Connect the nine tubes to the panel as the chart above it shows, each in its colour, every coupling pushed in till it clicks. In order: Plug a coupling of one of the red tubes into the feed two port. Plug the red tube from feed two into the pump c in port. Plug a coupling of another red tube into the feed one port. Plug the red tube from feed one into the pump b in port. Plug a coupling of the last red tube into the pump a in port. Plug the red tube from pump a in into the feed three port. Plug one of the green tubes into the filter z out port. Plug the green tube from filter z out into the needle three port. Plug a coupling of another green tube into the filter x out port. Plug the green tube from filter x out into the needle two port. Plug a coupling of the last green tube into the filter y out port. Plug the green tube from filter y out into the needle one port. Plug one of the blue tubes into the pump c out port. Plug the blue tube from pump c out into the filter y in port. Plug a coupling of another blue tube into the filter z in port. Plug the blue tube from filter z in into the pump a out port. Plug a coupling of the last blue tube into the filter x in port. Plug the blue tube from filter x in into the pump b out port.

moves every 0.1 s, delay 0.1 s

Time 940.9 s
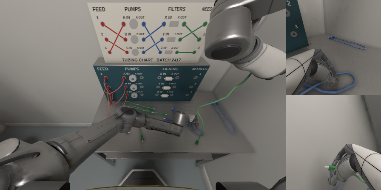C546 R598537324563536568566522428003t517537622i519563624m507548568r489546560e608472275 L599670330548582468445500417000t519452621i520442623m507452568r489454560e478604308 E500546

Rt504512496 Lt503476487
Rt504512496 Lt503476487
Rt504512496 Lt503476487i505523484
Rt504512496 Lt503476487
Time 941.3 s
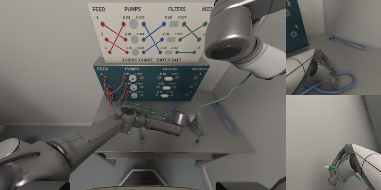C546 R598537324563536568565522428003t517537622i519563624m507548568r489546560e608472275 L599670330548582468445500417000t519452621i520442623m507452568r489454560e478604308 E500546

Rt504512496 Lt503476487
Rt504512496 Lt503476487
Rt504512496 Lt503476487
Rt504512496 Lt503476487
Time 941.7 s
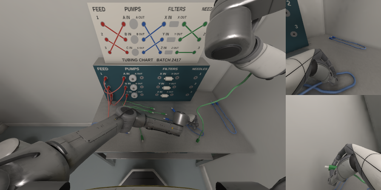C546 R598537324563536568566522428003t517537622i519563624m507548568r489546560e608472275 L599670330548582468445500417000t519452621i520442623m507452568r489454560e478604308 E500546

Rt504512496 Lt503476487
Rt504512496 Lt503476487
Rt504512496 Lt503476487
Rt504512497 Lt503476487
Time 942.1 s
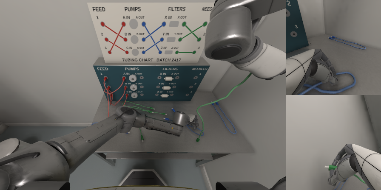C546 R598537324563536568566522428003t517537622i519563624m507548568r489546560e608472275 L599670330548582468445500417000t519452621i520442623m507452568r489454560e478604308 E500546

Rt504512497 Lt503476487
Rt504512496 Lt503476487
Rt504512496 Lt503476487
Rt504512496 Lt503476487
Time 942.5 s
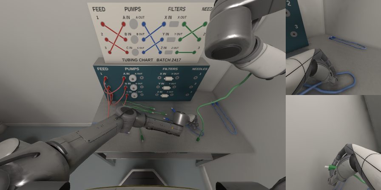C546 R598537324563536568566522428003t517537622i519563624m507548568r489546560e608472275 L599670330548582468445500417000t519452621i520442623m507452568r489454560e478604308 E500546

Rt504512496 Lt503476487
Rt504512496 Lt503476487
Rt504512496 Lt503476487
Rt504512496 Lt503476487
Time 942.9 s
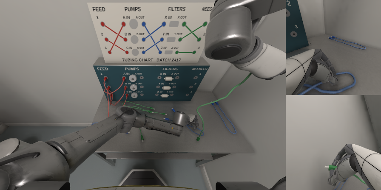C546 R598537324563536568566522428003t517537622i519563624m507548568r489546560e608472275 L599670330548582468445500417000t519452621i520442623m507452568r489454560e478604308 E500546

Rt504512496 Lt503476487
Rt504512496 Lt503476487
Rt504512496 Lt503476487
Rt504512496 Lt503476487
